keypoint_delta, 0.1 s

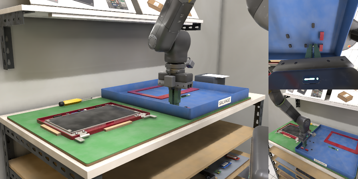R 138 235 862, 0 100 0, 77 0 -64, 6. Base. Camera 1064, 0 20 98, 100 0 0

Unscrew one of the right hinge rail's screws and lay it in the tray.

R500501500487499510511499491 B500500500
